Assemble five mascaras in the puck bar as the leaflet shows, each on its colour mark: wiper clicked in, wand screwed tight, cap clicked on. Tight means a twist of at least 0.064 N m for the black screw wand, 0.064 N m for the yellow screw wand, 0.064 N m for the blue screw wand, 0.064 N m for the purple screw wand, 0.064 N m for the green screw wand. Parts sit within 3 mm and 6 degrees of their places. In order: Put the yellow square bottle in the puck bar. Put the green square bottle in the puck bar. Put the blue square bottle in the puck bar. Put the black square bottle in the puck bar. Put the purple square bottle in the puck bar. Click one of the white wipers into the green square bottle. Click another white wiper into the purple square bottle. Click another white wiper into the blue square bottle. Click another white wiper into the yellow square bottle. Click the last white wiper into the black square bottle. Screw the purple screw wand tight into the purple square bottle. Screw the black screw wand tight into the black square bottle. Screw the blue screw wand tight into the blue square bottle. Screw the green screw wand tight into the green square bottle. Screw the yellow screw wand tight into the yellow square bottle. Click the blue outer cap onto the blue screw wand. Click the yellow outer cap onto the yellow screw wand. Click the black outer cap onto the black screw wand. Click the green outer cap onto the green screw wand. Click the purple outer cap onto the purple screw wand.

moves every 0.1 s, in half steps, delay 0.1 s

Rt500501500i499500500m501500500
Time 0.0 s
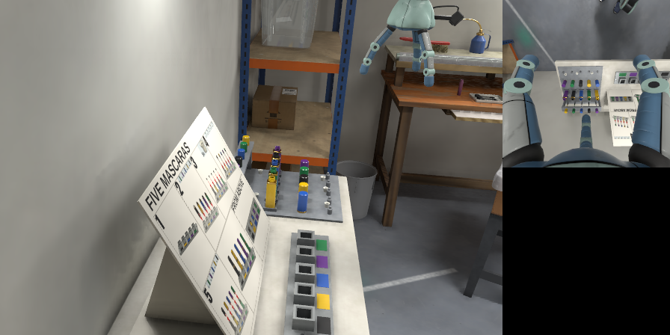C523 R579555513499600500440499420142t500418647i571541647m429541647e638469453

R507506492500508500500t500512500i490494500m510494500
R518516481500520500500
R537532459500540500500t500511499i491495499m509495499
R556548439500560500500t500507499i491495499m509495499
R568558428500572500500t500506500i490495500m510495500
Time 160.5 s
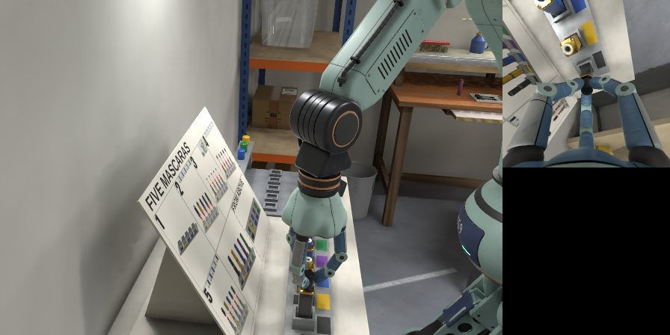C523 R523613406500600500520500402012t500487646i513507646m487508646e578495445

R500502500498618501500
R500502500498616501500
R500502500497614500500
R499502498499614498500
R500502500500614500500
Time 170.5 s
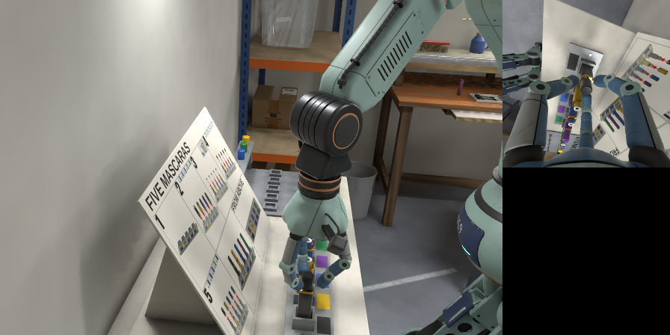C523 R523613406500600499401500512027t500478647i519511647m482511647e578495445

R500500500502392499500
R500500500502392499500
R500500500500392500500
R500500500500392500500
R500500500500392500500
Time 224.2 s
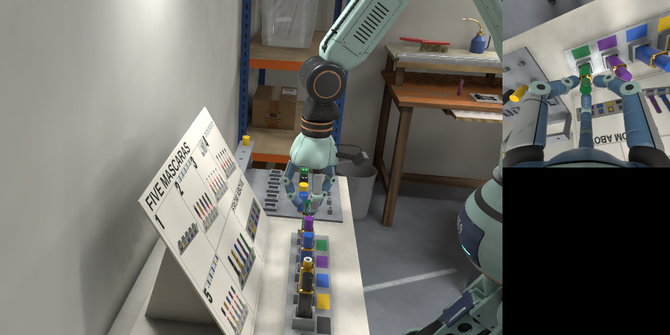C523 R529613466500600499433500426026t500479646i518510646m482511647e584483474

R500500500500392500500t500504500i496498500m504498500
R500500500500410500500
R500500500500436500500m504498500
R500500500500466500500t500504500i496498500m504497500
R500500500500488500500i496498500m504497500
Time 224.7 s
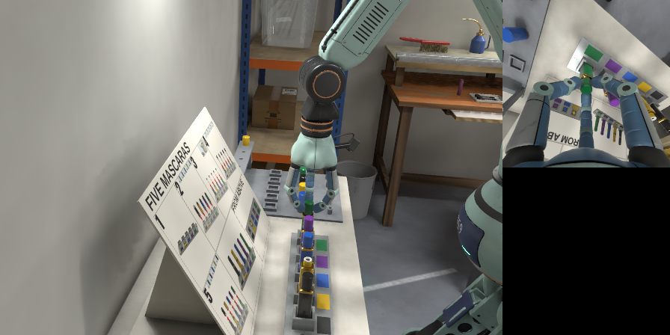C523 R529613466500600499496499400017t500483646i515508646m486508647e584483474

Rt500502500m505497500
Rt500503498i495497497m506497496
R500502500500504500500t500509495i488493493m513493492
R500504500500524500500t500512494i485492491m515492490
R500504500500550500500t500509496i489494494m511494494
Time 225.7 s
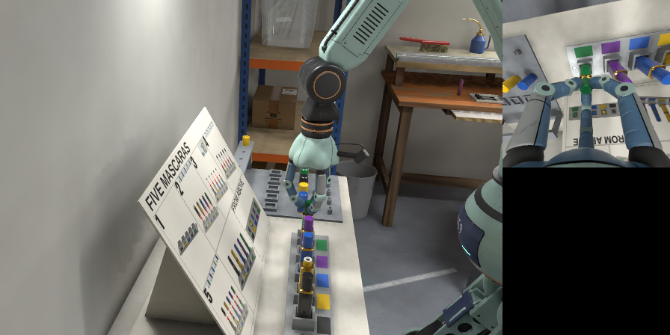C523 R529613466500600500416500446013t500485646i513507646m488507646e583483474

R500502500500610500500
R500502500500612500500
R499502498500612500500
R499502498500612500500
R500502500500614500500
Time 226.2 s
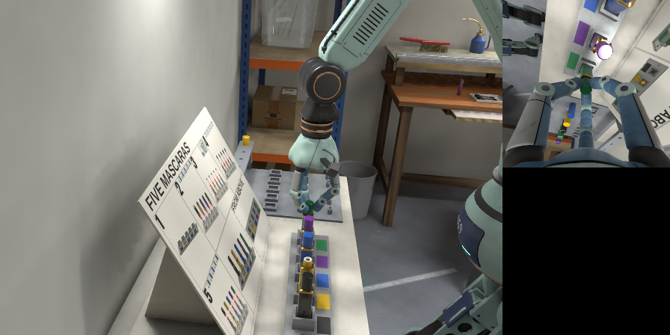C523 R529613466500600500411500545013t500485646i513507646m488507646e583483474

R500502500500614500500
R500502500501612502500
R500502500501612502500
R500502500498612501500
R500502500498614501500
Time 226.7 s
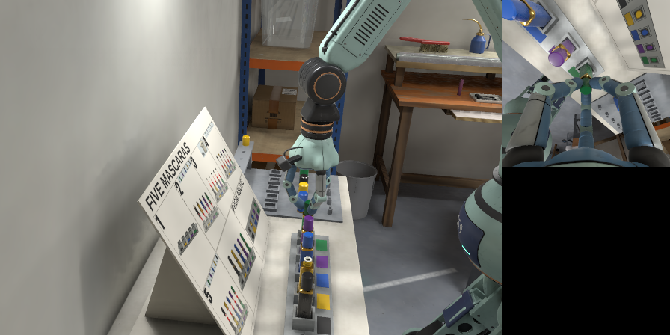C523 R529614466500600500494500600013t500485646i513507646m488507646e583483474

R500502500501614502500
R499502498501612502500
R499502498500606500500
R500502500500590500500
R500502500500566500500t500510495i488494493m511493493
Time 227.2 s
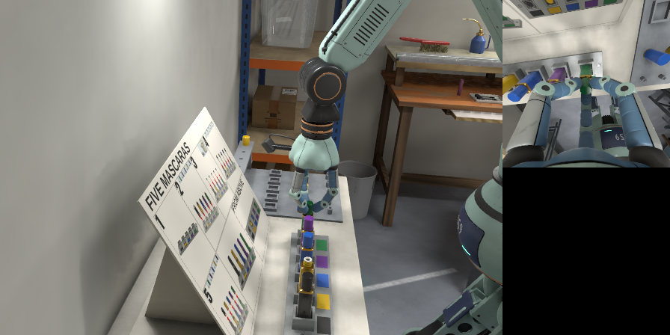C523 R529614466500600500583500556013t500485646i513507646m488507646e583483474

R500502500500534500500t500503499i496498498m504497498
R500502500500510500500t500499500i501500500m499500500
Rt500497500i502501500m497501500
Rt500496500i503502500m496502500
hold
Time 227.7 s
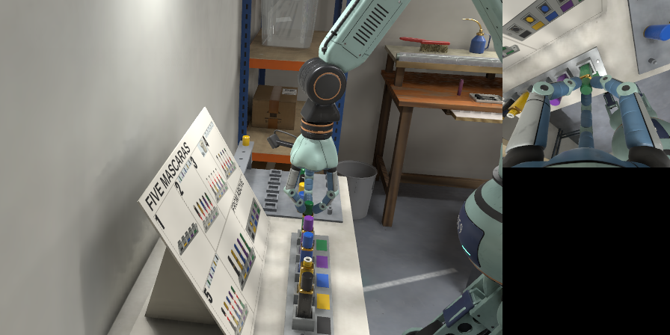C523 R529614466500600500588500547018t500482646i515508646m486508646e583483474

Rm497502500
Rt500499500i502501500
R500500500500496500500t500499500m498501500
R500498500500478500500t500498501i501501501
R500496500500452500500i501501501
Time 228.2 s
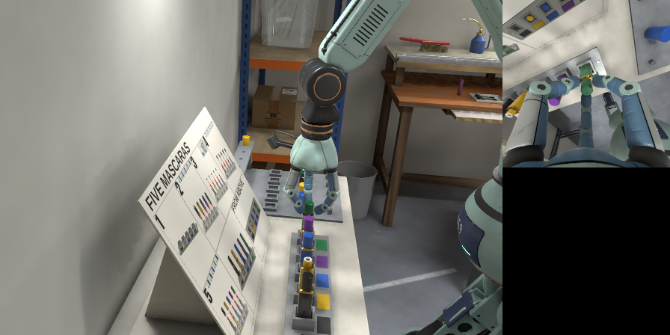C523 R529614466500600500585500553025t500480646i518510646m482510646e583483474

R500498500500422500500
R500500500500400500500
R500500500500392500500
R498500501500388500500
R498500501500388500500
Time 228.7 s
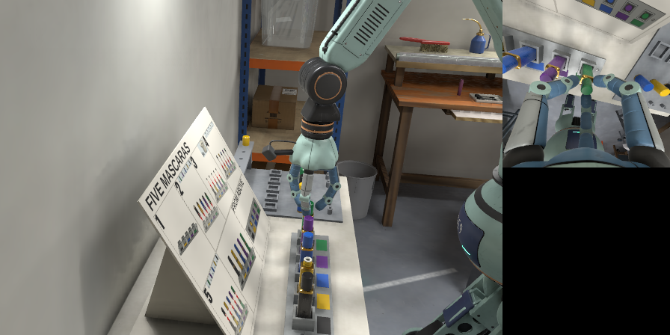C523 R529613466500600500512500599026t500478647i518510647m482510646e583483474

R500500500500386500500
R500500500499386498500
R500500500500388497500
R500500500500388500500
R500500500500390500500
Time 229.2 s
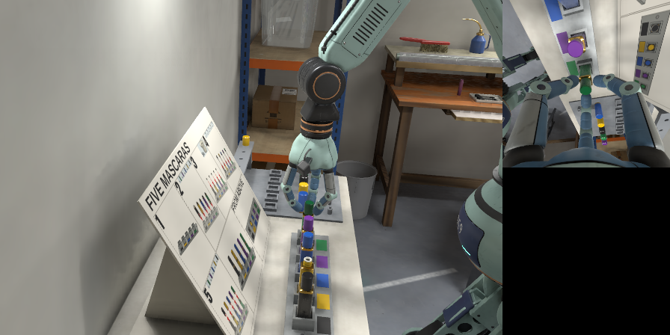C523 R529613466500600500419500559026t500478647i518510647m482510646e583483474

R500500500500388500500
R500500500500388500500
R500500500500388500500
R500500500502388499500
R500500500502388499500
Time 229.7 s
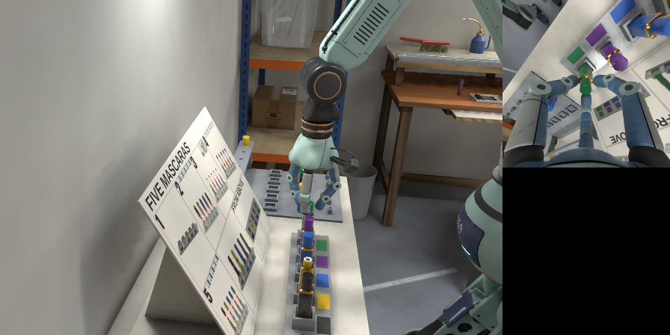C523 R529613466500600500408500460026t500478647i518510647m482510646e583483474

R500500500500388500500
R500500500499388498500
R500500500502392499500
R500500500500410500500
R500500500500434500500t500506500i495498500m503498501
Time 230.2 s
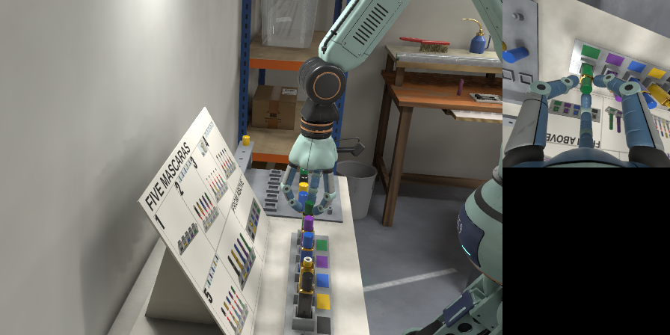C523 R529613466500600500481500402026t500478647i518510647m482510646e583483474

R500500500500464500500
Rt500506500i495497500m504498501
Rt500506500i495497500m505497500
R500500500500504500500t500501500i499499500m506497500
R500502500500524500500m506497499
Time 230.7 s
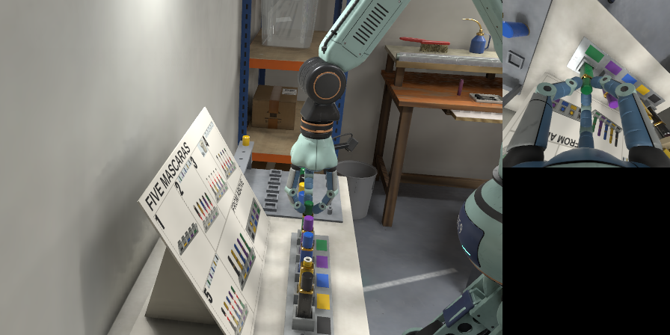C523 R529613466500600500494500400016t500484648i514508648m487508648e583483474

R500504500500548500500t500507497i492495496m507496496
R500504500500578500500t500512494i486492492m511493493
R500504500500600500500t500515493i482491490m512492491
R500502500500610500500t500515493i481490489m514490491
R500502500500612500500t500515492i480489488m515489490
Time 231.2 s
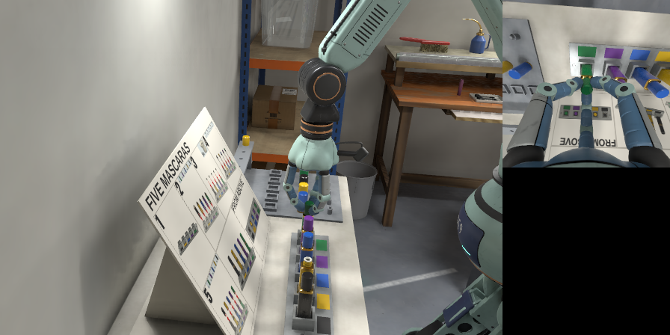C523 R529614466500600500430500429013t500486647i513508647m489507646e583483474

R500502500500612500500
R500502500500612500500i481488488
R500502500500612500500
R500502500500614503500
R500502500500612503500
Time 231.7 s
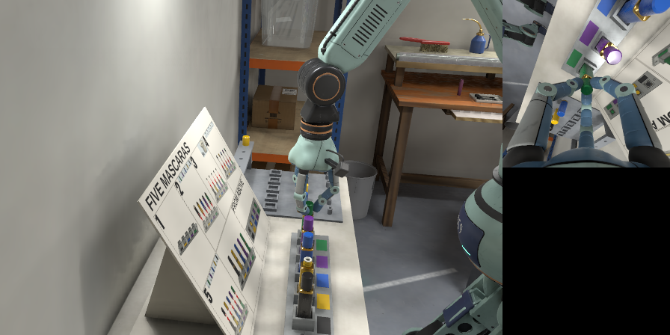C523 R529614466500600500407500536013t500486647i513508647m488507646e583483474

R500502500500612500500
R500502500500612500500
R499502498500612500500
R500502500500610500500
R500502500500612500500
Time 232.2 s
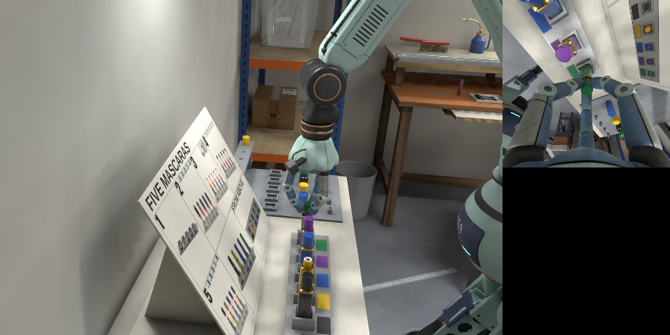C523 R529614466500600500484500599013t500486647i514507647m489508646e583483474

R500500500501612502500
R500500500501614502500
R497500500498614501500t501513494i482493490m510488493
R498500501498608501500t501511495i483496492m505488495
R500500500500590500500t501510495i482499492m504485495
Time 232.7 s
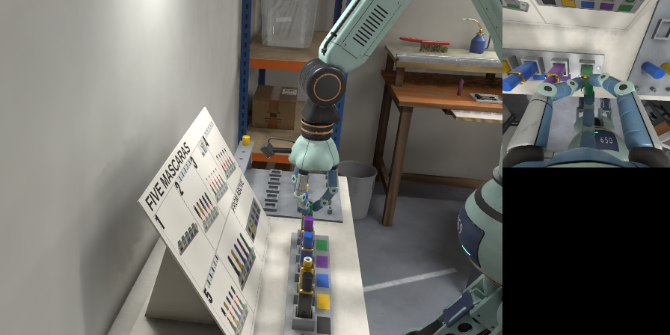C523 R529614466500600500569500572013t500486647i515502646m492512646e583483474

R500500500502566499500t501511495i482501493m504483494
R500500500500534500500t501513494i481502493m505480493
R502500499501512502500t501514493i481503492m507477490
Rt501515492i480503491m509475489
Rt501516492i480504491
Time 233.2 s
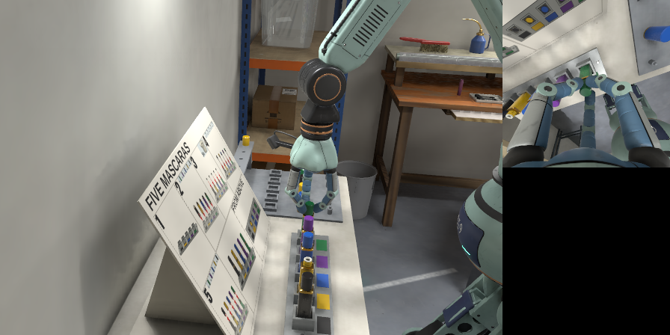C523 R529614466500600500588500547012t500486647i512501645m491513646e583483474

R499500498t501515492i479505491
Rt501515492
Rt501515492i479506491
Rt501515492
Rt501515492
Rt501512494i483503493m509480491
Rt500505498i494500498m504494498
Rt500499500i501500500m499500500
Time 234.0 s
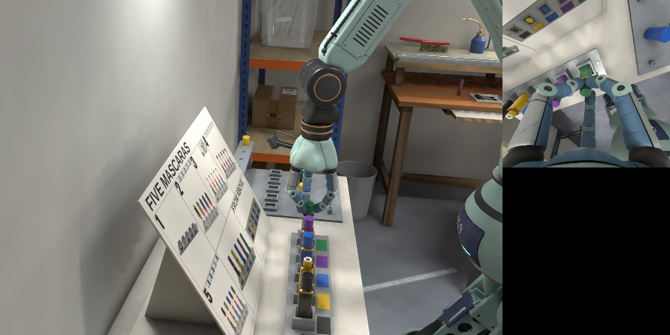C523 R529614466500600500588500548012t500486647i512501645m491514646e583483474

Rt500497500i502502500m497501500
Rt500495500i503503500m495501500
Rt500491500i507509500m490501500
Rt500493500i506509501m490498500
Rt500496500m493497500
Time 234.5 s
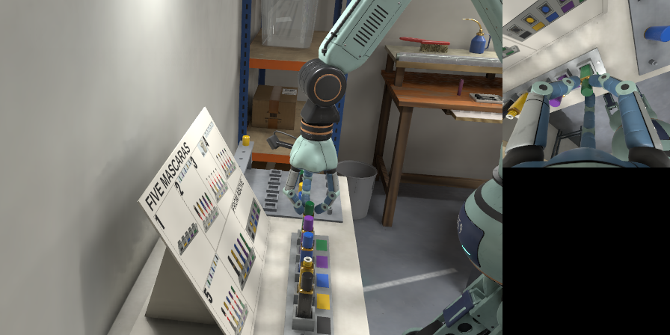C523 R529614466500600501588500547027t500478647i518508646m483515646e583483474

hold
hold
R500496500i500501500m500499500
R501482502
R498464507500496500500
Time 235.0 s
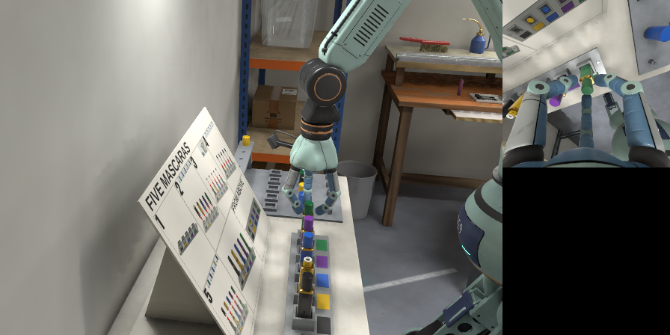C523 R529613466500600501588500547030t500477647i520511646m480512646e584482474

R487448533500472500500
R478440563499442498500
R469450584499416498500
R463466594502398499500
R463480594502390499500
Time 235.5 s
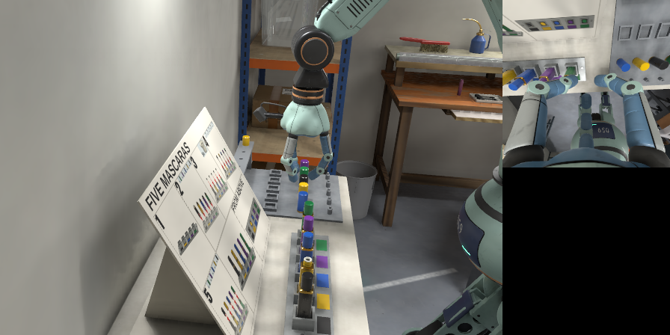C523 R522600483500600500547500588030t500477647i520511646m480512646e588479481

R466490587502390499500
R467494586500388500500
R469496582500390500500
R469500582500388500500
R468502580502388499500
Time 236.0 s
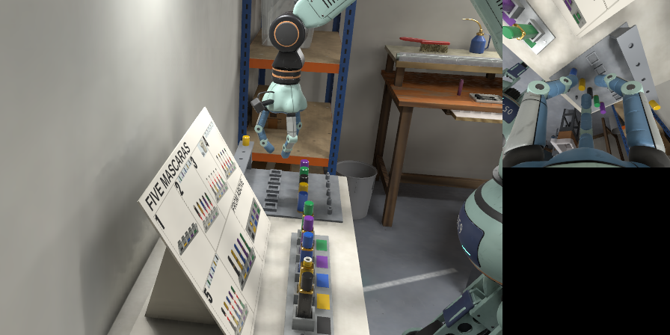C523 R514598506500600499448501586030t500477647i520511646m480512646e583484490

R470504579503390500500
R470504579501392502500
R469506582500390500500
R468510583500390500500
R464514588500388500500
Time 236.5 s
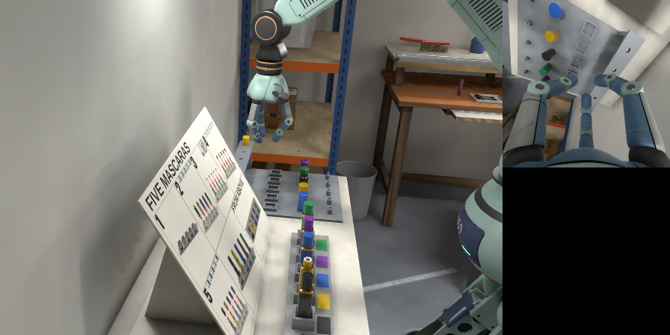C523 R506600528500600499400500500030t500477647i520511646m480512646e576493500

R464516591502390499500
R463522596503394500500
R465526595501404502500
R473530574500432500500
R484528545500464500500
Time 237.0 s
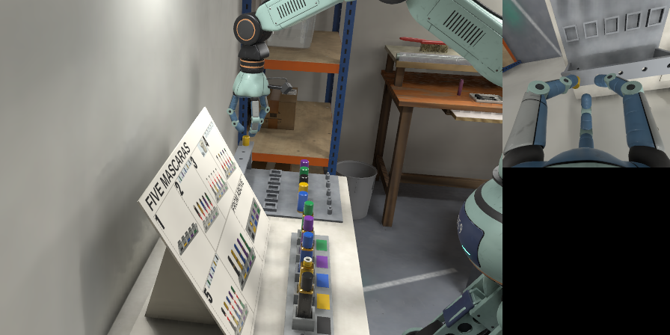C523 R497606552501600499436500423030t500477647i520511646m480512646e568510513

R492518519501486502500
hold
hold
hold
R500500500
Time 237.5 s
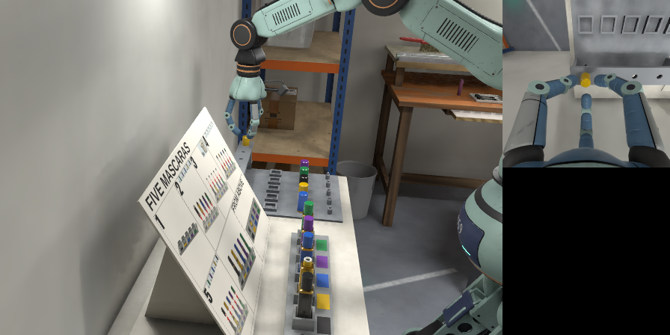C523 R496608554500600500441500419030t500477647i520511646m480512646e567513515

R500502500
R500508500
R498514501t500505500i496498500m504498500
R498518501
R500520500t500505500i496498500m504498500
R500516500t500505500i496498500m504497500
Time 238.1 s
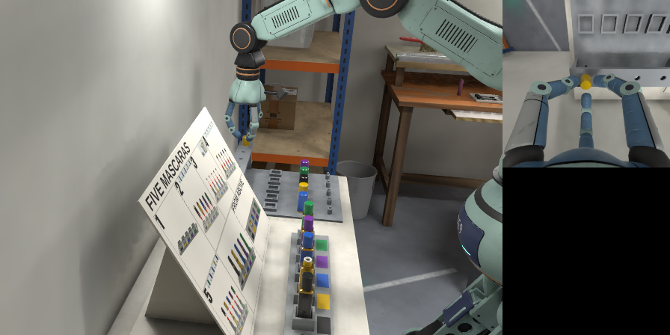C523 R496611554500600500441500419023t500481647i517510647m483510646e566515515

R500510500t500505500i496498500m504497500
Rt500505500i496498500m504497500
Rt500501500i496497500m500500501
Rt500505498i494497497m506497497
Rt500510495i488493493m513493493
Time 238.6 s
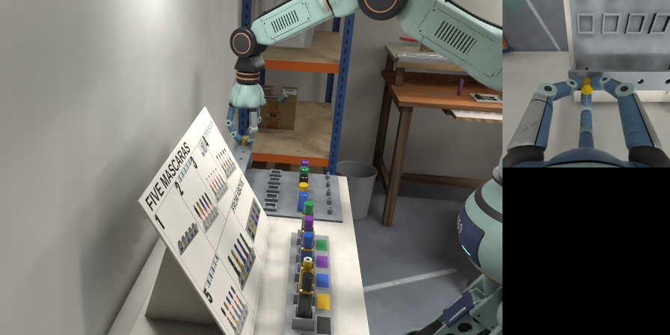C523 R496613554500600500441500419015t500485647i513508647m486508647e566515516

R500496500t500513493i486491490m516491490
R500484500t500510495i489493493m513493493
R500462500t500509495m512493493
R500432500
R501410494i488494494
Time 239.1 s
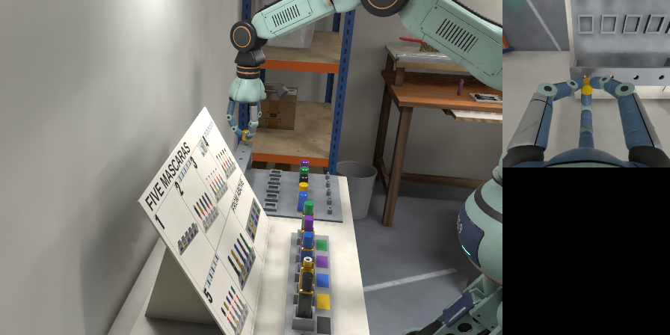C523 R496605554500600500441500419013t500487646i513507646m487508646e567512515

R505406481
R510412454t500510495i486493492m513492492
R518430418i487494493m512492493
R525448388
R528464372
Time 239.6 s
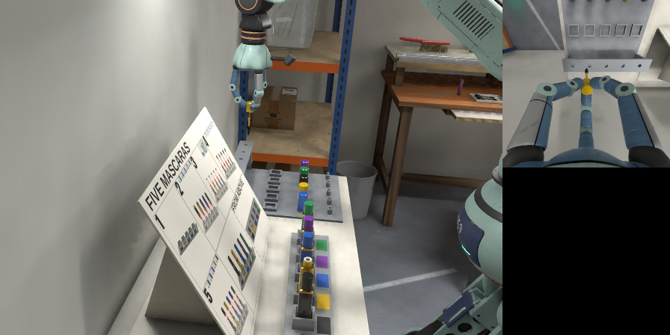C523 R499584538500600500441500419013t500487646i513508646m487507646e576495504

R528476370t500511495i486492492m514492492
R528484370t500512494i484491491m516491491
R529490367t500513494i483491490m517490490
R529496367
R528500365
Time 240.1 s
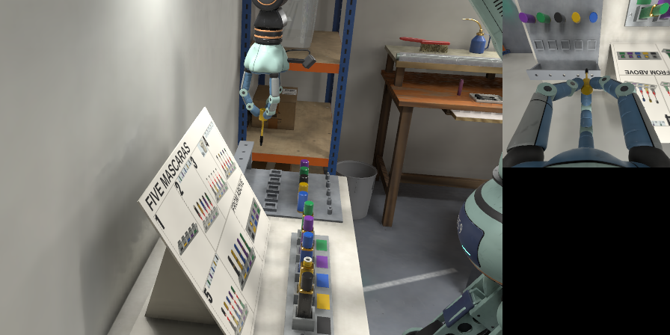C523 R507580502500600500441500419013t500487646i513507646m487508646e586482487

R529502367
R529504367
R529506367
R529508367
R528512365
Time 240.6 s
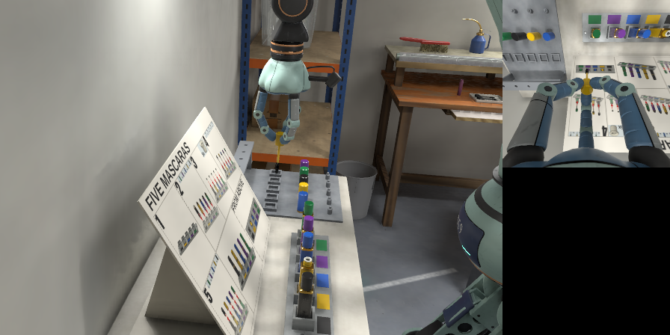C523 R515581466500600501441501420013t500487646i513507646m487508646e591477475

R527514368
R527516368
R527518371
R526520376
R522522397498498501500
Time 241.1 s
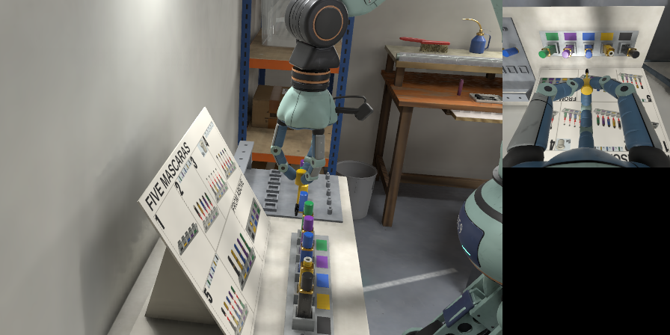C523 R522585431500600501441501420013t500487646i513507646m487508646e591479463

R514520429
R507514460
R502508483t500511495i485493492m514491492
Rt500508496i488495494m511493494
hold
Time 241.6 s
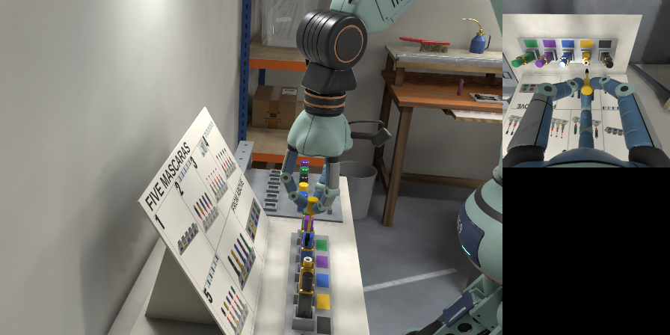C523 R524588421500600500441500419013t500487646i513508646m487507646e589481458

hold
R505508504m512493493
R511516504
R508522504
R504526502
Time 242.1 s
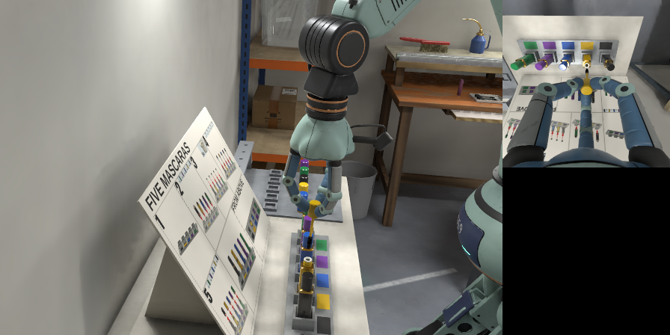C523 R525592421500600500441500419013t500487646i513508646m487507646e589481458

R500524500
R497520500
R498516501
R500514500
hold
